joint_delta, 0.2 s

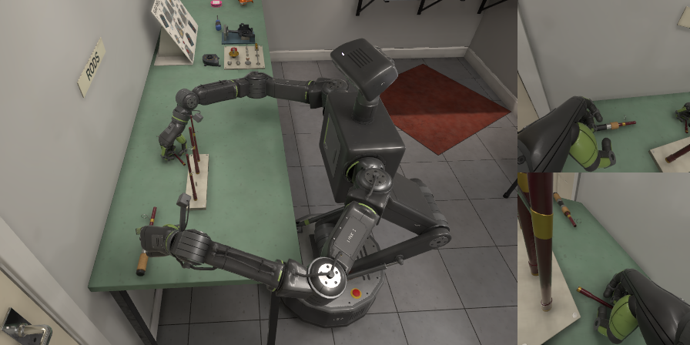R joints 78 34 -69 68 87 -63 0, 628 -145 795, -10 15 -98, 83 55 0, 8, tips 17 31 106, 18 63 108, 7 44 74, -10 40 66, -21 39 59. L joints 87 56 -71 75 109 -56 28, 614 264 934, 0 -70 -72, -100 0 0, 19, tips 17 -23 107, 17 -70 107, 6 -43 74, -10 -40 66, -21 -39 60. Torso joints 233. Base. Camera 408 835 1741, -6 -68 -73, -100 8 1

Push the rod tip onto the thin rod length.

R497500500499500501499494t500504500i500495500m500500500r500500500l499500500 L500499500499500500500500t500500500i500500500m500500500r500500500l500500500 B500500500
